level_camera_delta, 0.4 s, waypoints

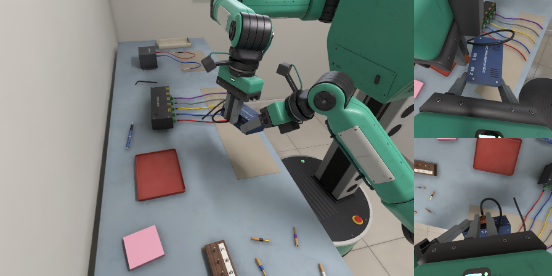R 75 372 500, -11 99 -11, -59 2 81, 14. L 142 396 491, -53 75 40, 78 26 56, 70. Camera 555, 2 67 74, 100 -3 0

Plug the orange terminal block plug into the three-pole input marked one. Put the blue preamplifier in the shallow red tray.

R510505510503503495486 L498499499500498501490
